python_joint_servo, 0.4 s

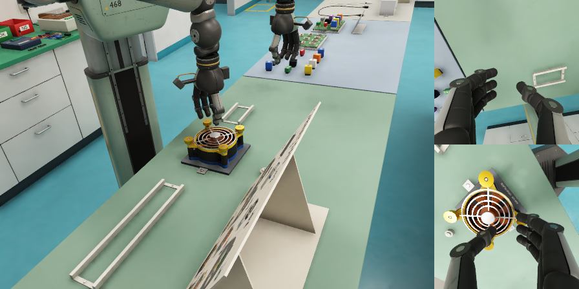R joints 101 5 -111 101 -68 9 17, 440 29 109, -4 0 -100, -98 21 4, 35, tips 0 -27 145, 23 25 147, 0 25 147, -23 25 146. L joints 130 80 -133 129 -83 4 -128, 370 395 162, -1 -2 -100, 10 -99 2, 34, tips 0 27 145, 23 -25 147, 0 -25 147, -23 -25 146. Torso joints 751. Base. Camera 1149 -475 573, -68 49 -54, 62 78 -8
right.servo_j([1.757, 0.090, -1.940, 1.756, -1.186, 0.155, 0.297])
right.gripper.move(0.035)
right.move_thumb(0.000, -0.027, 0.145)
right.move_index(0.023, 0.025, 0.147)
right.move_middle(0.000, 0.025, 0.147)
right.move_ring(-0.023, 0.025, 0.146)
left.servo_j([2.267, 1.390, -2.313, 2.243, -1.448, 0.072, -2.227])
left.gripper.move(0.034)
left.move_thumb(0.000, 0.027, 0.145)
left.move_index(0.023, -0.025, 0.147)
left.move_middle(0.000, -0.025, 0.147)
left.move_ring(-0.023, -0.025, 0.146)
torso.move(0.751)
base.move(0.000, 0.000, 0.000)

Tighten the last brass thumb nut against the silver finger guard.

right.servo_j([1.731, 0.140, -1.944, 1.583, -1.205, 0.188, 0.379])
right.move_thumb(0.000, -0.028, 0.145)
left.servo_j([2.268, 1.392, -2.313, 2.243, -1.449, 0.071, -2.228])
left.move_thumb(0.000, 0.026, 0.145)
left.move_index(0.023, -0.024, 0.146)
